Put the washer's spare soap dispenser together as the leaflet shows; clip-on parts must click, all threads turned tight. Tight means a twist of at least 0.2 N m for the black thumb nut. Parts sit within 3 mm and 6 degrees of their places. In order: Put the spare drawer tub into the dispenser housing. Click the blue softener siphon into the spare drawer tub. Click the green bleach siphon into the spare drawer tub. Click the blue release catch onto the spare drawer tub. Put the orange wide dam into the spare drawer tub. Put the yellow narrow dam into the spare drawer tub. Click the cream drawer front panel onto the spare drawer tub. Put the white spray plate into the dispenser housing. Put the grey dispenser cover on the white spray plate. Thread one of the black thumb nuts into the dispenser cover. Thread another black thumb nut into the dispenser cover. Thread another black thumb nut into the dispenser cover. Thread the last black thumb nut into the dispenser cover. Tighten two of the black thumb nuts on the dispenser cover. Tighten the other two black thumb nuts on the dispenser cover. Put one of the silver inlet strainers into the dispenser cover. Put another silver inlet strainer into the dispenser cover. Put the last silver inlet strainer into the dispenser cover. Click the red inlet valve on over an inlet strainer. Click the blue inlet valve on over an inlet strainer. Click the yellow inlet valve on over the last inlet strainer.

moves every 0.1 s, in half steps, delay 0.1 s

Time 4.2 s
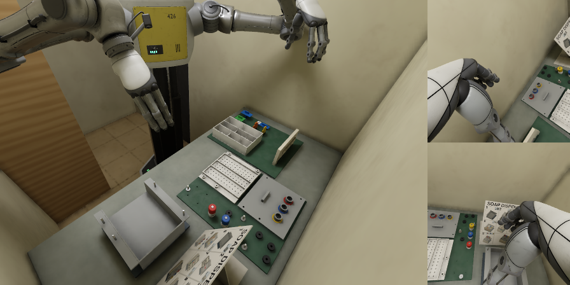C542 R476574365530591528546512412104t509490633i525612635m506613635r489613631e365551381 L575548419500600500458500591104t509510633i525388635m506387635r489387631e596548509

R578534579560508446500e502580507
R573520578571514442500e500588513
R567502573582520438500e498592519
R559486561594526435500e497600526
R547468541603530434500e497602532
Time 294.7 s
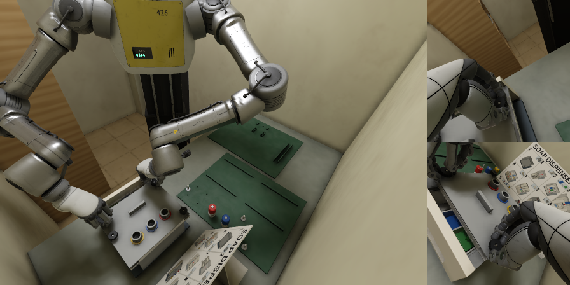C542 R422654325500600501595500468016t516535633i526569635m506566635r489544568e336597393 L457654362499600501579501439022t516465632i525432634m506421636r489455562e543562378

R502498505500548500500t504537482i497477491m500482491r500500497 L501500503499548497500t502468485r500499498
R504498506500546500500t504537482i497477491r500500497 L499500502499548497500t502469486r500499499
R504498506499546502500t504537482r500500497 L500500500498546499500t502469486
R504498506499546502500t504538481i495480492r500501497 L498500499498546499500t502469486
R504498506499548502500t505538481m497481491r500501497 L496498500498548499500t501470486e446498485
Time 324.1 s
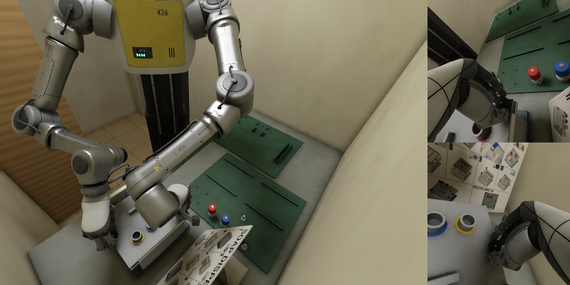C542 R436654313500600500528501404021t515532634i526570636m507568636r489546560e353604386 L486654333501600500497500400021t516467634i527430636m506430636r489454560e524566374

R499498502500388500500t499496500i500505500m500505500 L504498501499390502500t499505500i500496500m500495500r500500501
R499496502501390498500t499494501i499507500m500507500r500498505 L506498502499390502500t499506500i499494500m500494500r500502505e598504530
R500496500503396497500t499496500i499505499r500497507 L507498505499396502500t499504500r500501506
R498496499503404499500m500502500r500498507e521394420 L504498506499402504500i499498500r500501506
R496494499503408499500i501500500r500500505 L505496504499406504500m500498500r500501506
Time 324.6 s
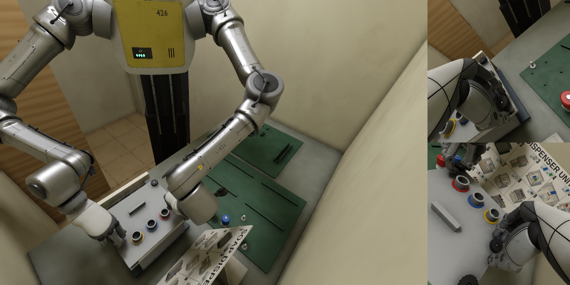C542 R435654312498600500595502468033t515527634i525576635m507576635r489543566e345576368 L486654333502600500580499440033t515473634i526424635m506425635r489455565e549566382

R500494500503412499500i500499500r500500504 L502498505499412504500i500501500e575486538
R506494502503414497500 L502498505497416501500m501500500r500501503
R506494502503416499500i500499500 L501498503496418500500e548458519
R504496501503422499500 L499498502497424501500
R502496501502430501500 L498498506499432504500e533500526
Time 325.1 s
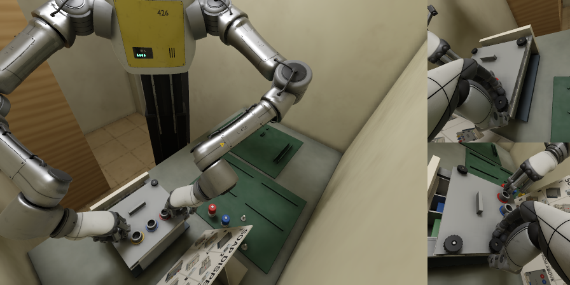C542 R436653312500600499590501545033t515527634i526575635m507575635r489543571e361572358 L487654333502600500599498515032t515474634i526425635m507425635r489457571e565557389

R503496503502436501500 L494498509499438504500m499500500e536568555
R504496506501436503500 L496500509497436501500e531616579
R505498504500418504500 L499500508498420499500e510644590
R503498503500398504500 L502500505496400499500e482652590
R503496503501386503500 L502500501496386499500
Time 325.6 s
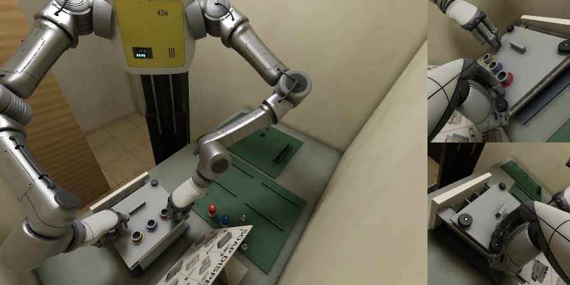C542 R436654311501600499542501591032t515527634i526575635m507575635r489543571e385571352 L486653335500600502568498573033t515474634i526425635m506425635r489457571e570584408

R503496503501384503500 L500500500496382499500
R500498504500396504500 L499500502497394497500e414596527
R498498506499416504500 L499500504498414495500
R498496506499448502500 L497500503498448495500
hold
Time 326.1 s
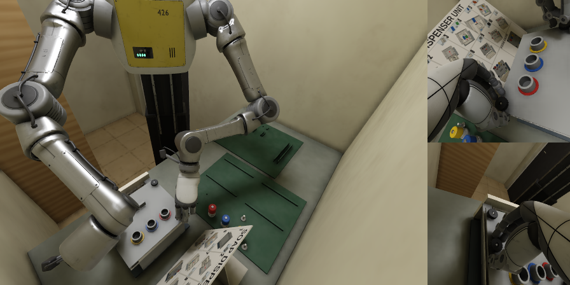C542 R437653312501600500455501590032t515527634i526575635m507575635r489543571e400570351 L486653334498600501485499599033t515474634i526425635m506425635r489457571e552607416

R501498503499496502500 L501500503500496496500
hold
R500498504i500499500m500499500 Li500501500m500501500
Rt501503500i500496500m500495500 Lt501496500i500505500m500505500
R498498506499500502500t501504500i500495500m500495500 L501498503
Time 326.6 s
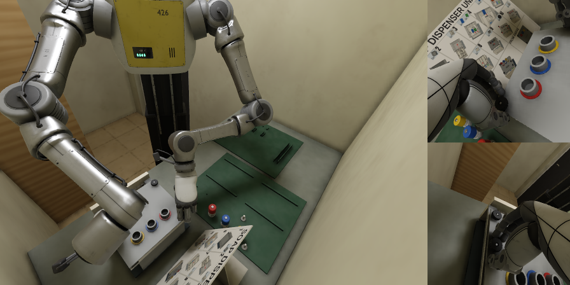C542 R437653312500600500452500588032t515527634i526574635m507575635r489543571e400570351 L487654334500600500481500598032t515473634i526426635m506425635r489457571e551607416

R498498506i500495500m500495500 Lt501496500i500505500m500505500
Rt500503501i500495500m500495500 Lt500497500i500505500m500505500
Rt500503501i499500500m500494500 Lt500497501i500501500m500505500
R499498504500502500500t501504500i500501500m500500499 L499498502501502498500t500497501m500501500
R499498502500524500500t501506500 L499498502501524498500t500499499i499504499m500502499
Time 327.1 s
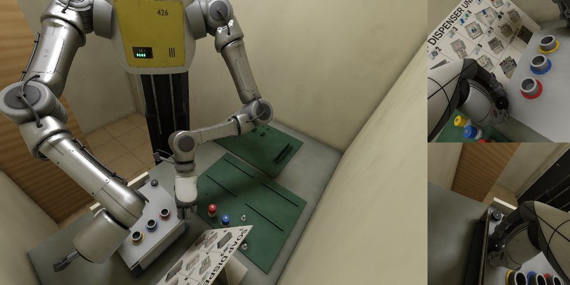C542 R437653312499600500452500588021t515532635i525570636m507568636r489543571e400570352 L487654334500600500481500598021t515468635i526431636m506432636r489457571e551607415

R497498501500552500500t500504499i500497500m500496499e502500501 L499498502500552500500t501492497i499507498m500505497r500499498e552460493
R497498503498582499500t501509497i499494498m500491498r500500498 L501498503500582500500t501487496i499510498m500508497r500500497
R497498503498604499500t501515495i498491497m500488496r500500497 L501498503502606501500t501484495i499510497m500508497r500500497
R495498502499616497500t501517494i498490497r500500497e410508505 L499498504501618503500t501485495r500500497e572376447
R493498502499618497500t501517495i499491498r500500497 L497500503503618503500t501486496i498511497r500500497
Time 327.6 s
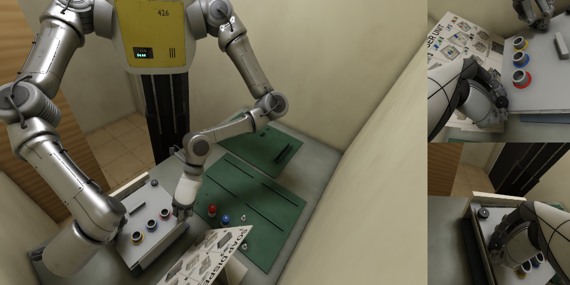C542 R437654312498600499516501599018t516534634i525569635m507567635r489543569e387571352 L487654334503600500546499589018t516466634i526432636m506433635r489457568e568587409

R495496502500604496500t501517495i499492498r500500497 L499498504503602503500t501485495i498510497r500500497
R495496502500582496500t501517495r500500497 L501498503503580503500t501485495r500499497
R495496502499570497500t501517495r500501497e427504521 L504498501502568501500t501484495r500499497e464392421
R497496503499568497500t501517495r500501497 L504498501502566501500t501484495r500499497e458450447
R497496503499576497500t501517494r500501497 L501498503503574499500t501485496e458526477
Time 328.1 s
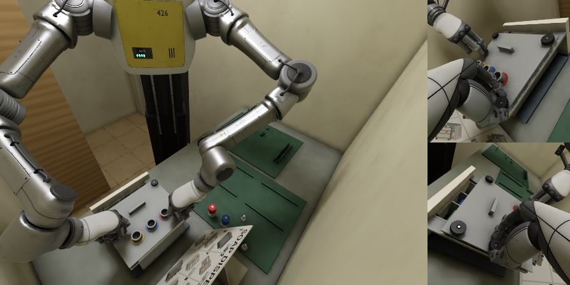C542 R436654312498600500583501556018t516534634i526569635m507568636r489544564e363572357 L487654333501600499596499527017t516466633i526431636m506434635r489455563e566558390

R497498503498582499500t501517494 L500498504503582499500t500486496r500499498e451562487
R496498505498586499500t501516494r500501498 L500498504504586501500t500486496
R498498506496588499500t501516495i498491497e439518540 L499498502502590501500t500486496r500498499
R498498506497590497500t501516495r500502499e449554557 L499498502501592498500t500486496
R500496506497594497500t501516495 L499498502501594498500t500486496
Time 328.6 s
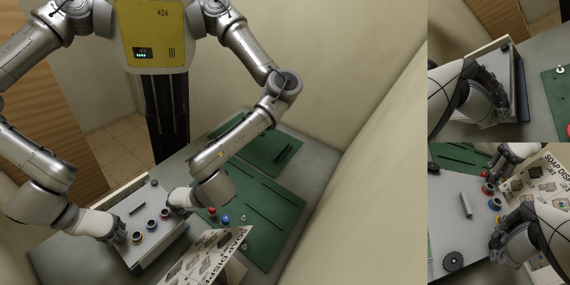C542 R436654312498600501599502483017t516535634i526569635m507567635r489545561e345576368 L487654333499600499588500453017t516466634i526432636m506434635r489453560e550568383

R500496506496598499500t501516495 L499498502501596498500t500486496
R502496505496602499500t501516495 L499498502501602498500t500485496e385496459
R502496505496610500500t501516495 L499498502500610496500t500485496m500506498e382484462
R502496505496610500500t501516495 L499498502500608496500t500485495
R503496503496594500500t501516495 L501496503499592497500t500485495e426490481
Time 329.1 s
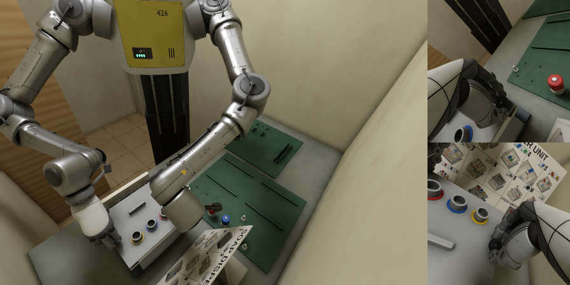C542 R436654313500600501545501411018t516535634i526569635m507567636r489547560e352603385 L486654334499600500514500401017t516466634i526432636m506434635r489453560e525566374

R503494503497566501500t501516495 L501498503499564497500t500486496
R503494503499532504500t501517495 L502498501499532497500t500485496
R501496503499510504500t501517495 Lt500485496
Rt500511497i499494499m499493498 Lt500486495
Rt500512497 Lt500486495
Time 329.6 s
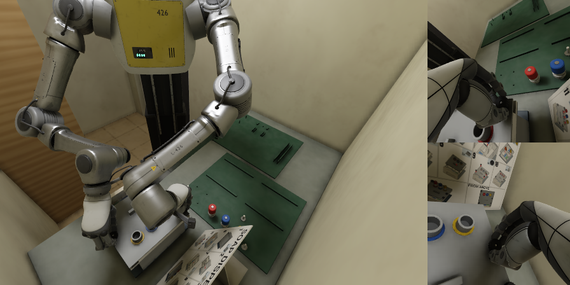C542 R436654313500600500507500400018t516534634i526569635m507567635r489547560e360610388 L486654334500600501475501403017t516466634i526432636m506434635r489453560e520565373

Rt500507498i500497499m500496498 Lt500492498i499506499m500503499
R501496503t500501500i500499500m501500500 Lt500499500i500501500m500501500
R501496503500486500500t500499500i500500499 L502498501498486499500t500501500i500499500m500499500
R501496503500460500500i499501500m500501500 L502498501498460499500
R502498501500428500500m500501499 L501498503498428499500t500501500i500500499m500500499
R500498500500402500500t500499500i500501500m500501499 L503500503497402501500t500501500i500499499m500499499e563506514
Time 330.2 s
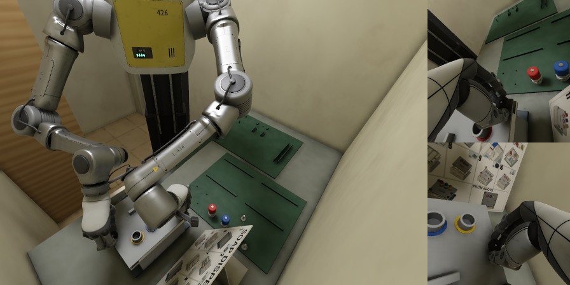C542 R436654313499600500526500403022t515532634i526571635m507569636r489547560e354604386 L486654333501600500494501400021t516468634i526429636m506432636r489453560e523566374

R499498502501390498500t499496499i500504499m500504499 L506500502497388501500t499504500i500496500m500496500
R499496502503390499500t499493500i500506500m500507500r500498505 L506498502499388502500t499506500i499494500m500493500r500502505
R500494500503396499500t499495500m500505500r500497507 L505496504499394502500i499496500r500503507e599502537
R498494499503404497500r500497507e516392420 L503498503499402504500t500502500m500496500r500503507
R497496497503410497500r500499506 L496496500499408504500i497501500m501497501r500501505
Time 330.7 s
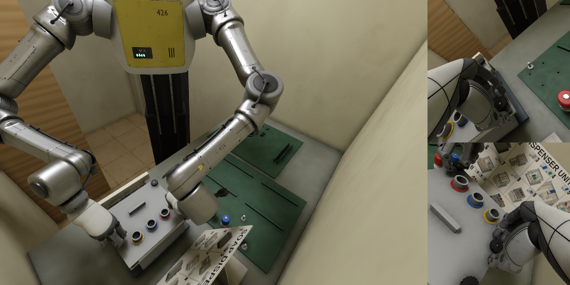C542 R436654312498600499594502466034t515526634i525576635m507576635r489544566e345576368 L488654334502600501578498438033t515474634i529423636m506426635r489456566e549566382

R497496497503412499500i500499500 L491496496497410503500i497501500r500500504e573490538
R499496497503416499500i500498500 L489498489495410502500i496500500e563478531
R501496498503416497500r500500501 L494502498497414501500m500501500e551462522
R503496503504420500500 L499500504497420503500
R505494504504430501500 L500498506497428503500i500499500e535492525
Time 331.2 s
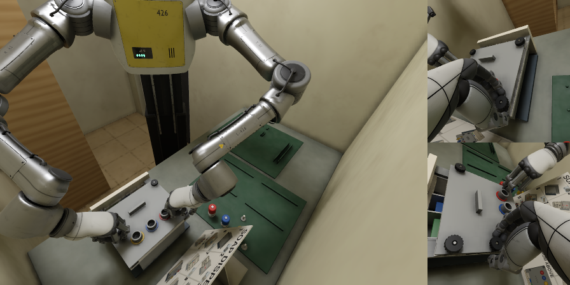C542 R435654311500600499591500542033t514526634i525575636m507576635r489543571e361571358 L487654333502600501599498512032t515474634i526426635m507426635r489456571e564557388

R505496504501436503500 L498498510499436504500e537554549
R503496503501436503500 L496498511499438504500e532606573
R503498503501420503500 L496500509497422501500e514640589
R502498505501398503500 L498500506496398500500e487656594
R504498506501384503500 L499500502496382500500
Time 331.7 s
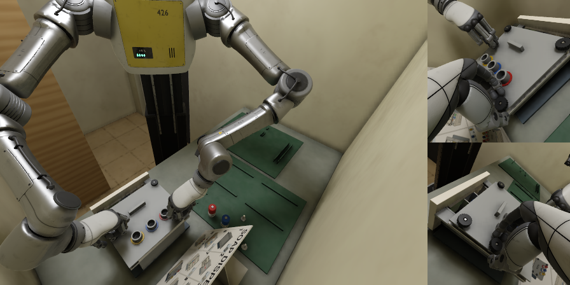C542 R436654311501600499545500590033t514526634i525575636m507576635r489543571e384570352 L487654334501600502571498570033t515474634i526425635m507425635r489456571e570583407

R502496505501382503500 L500498500496378500500
R500496504500394504500 L497498501496392499500e414598528
R500496504499414504500 L495498502497412497500
R500496504499444502500 L495498502497446497500
L495498502497476497500
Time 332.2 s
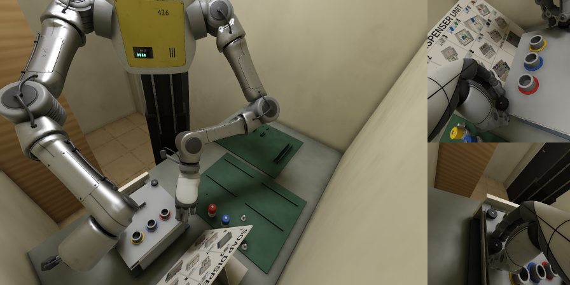C542 R437653312501600500456501590033t514526634i525575636m507576635r489543571e400569351 L487654334499600501486499599033t515474634i526425635m507425635r489456571e552607416

hold
R500498504499500502500
R499498504t500501500i500499500m500499500 Lm500501500
R499498504499500502500t501504500i500495500m500496500 Lt500497500i500504500m500505500
R496500505t501505500i500495500m500495500 Lt501496500m500505500
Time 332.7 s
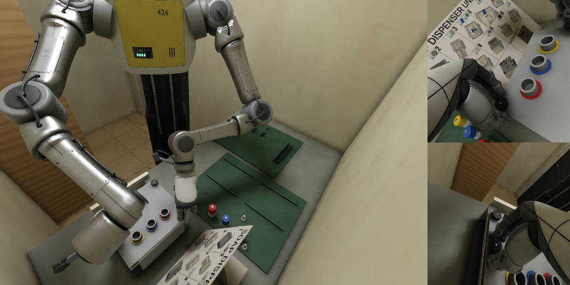C542 R437654312500600500452500587032t515526634i525574636m507575635r489543571e401569352 L487654334500600500481500598032t515474634i526425635m507425635r489456571e551607416

Rt501505500i500494500m500495500 Li500504500m500505500
Rt501504500i500499500m500495500 Lt500497500i500504500m500505500
Rt501504500i500501500m500495500 Lt500497501i500504500m500506500
Rt500501500m499500500 L501498503500502500500i500505500m500500499
R499498502500520500500t500505499i500495499m499497499 L500498504500522500500t501496500i500505500
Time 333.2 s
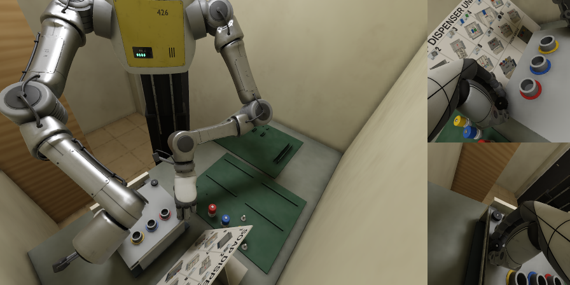C542 R436654312499600500452500588021t516532634i526570636m507569636r489543571e401570352 L486654334500600500481500598021t515469634i526432635m507432636r489456571e551607415

R499498502498550499500t501511497i499491498m499494497r500500497e503500499 L500498504500550500500t500495498i499502499m500505498e549464491
R499498504498580499500t501516495i499489497m500490496 L501498503500580500500t501491497i499504498m499509498r500500498
R497496503498604499500t501515495i498491497r500500497 L501498503502604501500t501486496i498508497m499512497r500500497
R497496503499616497500t501515495r500500497e414508505 L501498503502616501500t501485495r500500497e574380448
R495498502499618497500t501515495r500500497 L499498502503618503500t501485495r500500497
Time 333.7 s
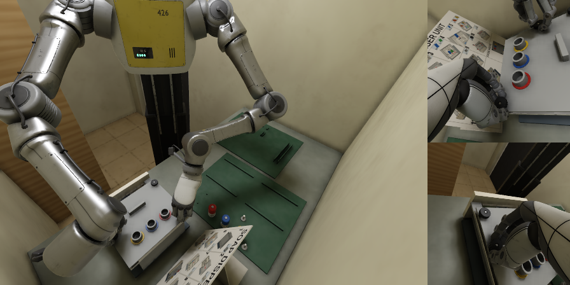C542 R436654312498600499514501599018t516534634i526568635m507568635r489543568e388571352 L486654334502600500544499590018t516466634i525433635m506433636r489456569e568589410

R495496502499604497500t501515496r500500497 L501498503503602503500t501485495r500500497
R495496502500582496500t501515496r500501497 L502498501500580504500t501484495r500500497
R497496501500568496500t501515496r500501497e427502521 L504498501501568503500t501484495m500508497r500499497
R497496501499566497500t501515495r500501497 L506498500502564501500t501483495r500499497e458426436
R497496501499574497500t500515495r500501498 L503498499501572498500t500484495r500499497e458510471
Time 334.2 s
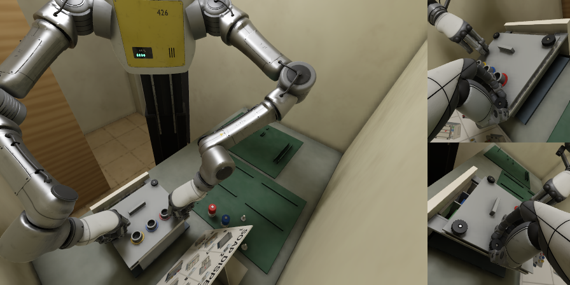C542 R436654312498600500581501558018t516534634i526568635m507568635r489544563e364572357 L487654334501600499596500530017t516467634i525433635m506433635r489455564e566558390

R497496501499582497500t500515495 L502498501503580499500t500485496i499508498e455562489
R497498501498586499500t500514495r500502499 L502498501504586501500t500485496r500499498
R497498503498588499500t500514495e436510537 L500498500502590501500t500485496
R499496504496590499500t500514496e446548556 L498498499501592498500t500486495i499508497m500510496r500499499
R500496504497592497500t500513496 L498498499501594498500t500485495
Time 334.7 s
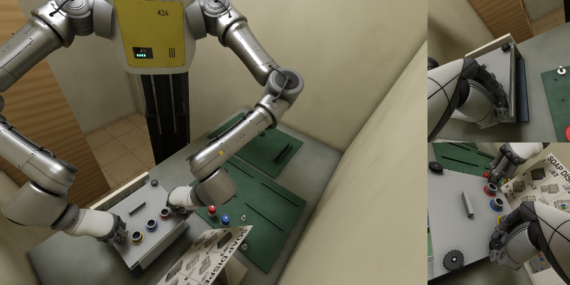C542 R436654312498600501599502486018t516535633i526569635m507569635r489547560e346575367 L487654334500600499590500456017t516466634i525433635m506433636r489454560e551567384

R500496504497596497500t500514496 L498498499501596498500t499485495
R500496504496602499500t500514496 L498498499501602498500t499485496m500509497
R503496503496610500500t500514496 L498498499501610496500t499485496e376486460
R503496503496610500500t500514496 L497498501501610496500t499485496
R501494503496598500500t500515496 L498498499499596497500t499485495m500508497e417488480
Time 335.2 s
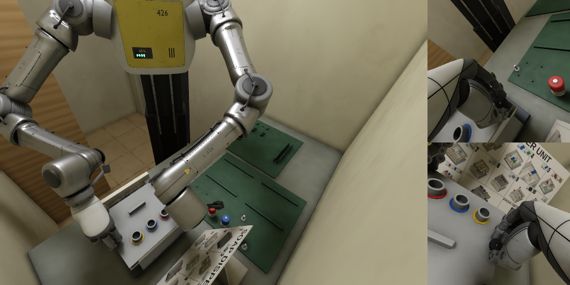C542 R436654313500600502548502412018t516534634i526568635m507568635r489547560e351602384 L487654334499600500518500402017t516466634i526433635m506433636r489453560e526566374

R501494503496572500500t500515495 L497498501499572497500t499485495
R501496503497538503500t500515495 L499498502499540497500t499486496
Rt500514495m500493497 Lt499486496m500509497
R499494502499502502500t499510497i499493499m500495498 Lt499486496
R499494502t499510497 Lt498486496
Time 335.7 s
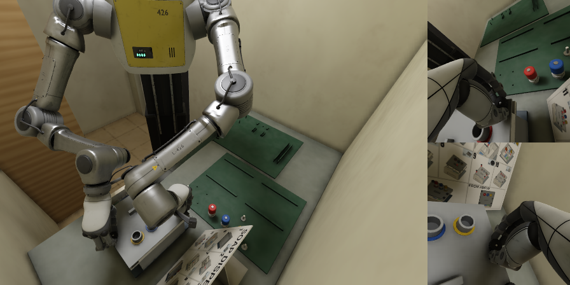C542 R436654313500600500507500400018t516534634i526569635m507568635r489547560e360609388 L487654334500600500475500403017t516466634i526432635m506433636r489453560e520565373

Rt499507498i499495499m500497499 Lt499491497i499506498m500506498
Rt500502499i499499499m500499499 Lt500498500i500501500m500501500
R499496502500492500500t500500499i500501499m500500499 L499498502500492500500t500501500i500499500m500499500
R499496502500466500500t500499500m500501500 L499498502500466500500
R499498502500436500500i500501500 L499498502498434499500t500501500i500499500m500499500
R499498502500406500500t500499500m500501500 L501498503498406499500e552504510
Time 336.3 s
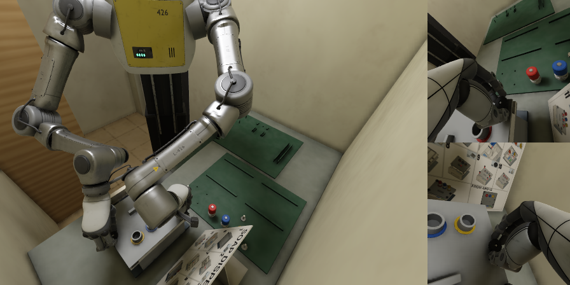C542 R436654313499600500523500403022t515532634i526570635m507569635r489547560e354605386 L486654334500600500492500400021t516468634i526430635m506431636r489453560e523566374

R499498502500390500500t500497500i500504500m500504500 L503498503499392502500t499503500i500497500m500497500
R499496502501392498500t499495500i500505500m500506500r500498504 L506498502499392502500t499506500i499494500m500492500r500502504
R500496500503398499500i500505500r500497507 L507498503499398502500t499505500m500492500r500501506e595502533
R500496500503404499500i500502500m500502500r500497507e513388419 L505498504499404502500i500498500m500494500r500501506e591498536
R496496499503410499500i500501500r500499506 L502498505499408504500m500498500r500501506
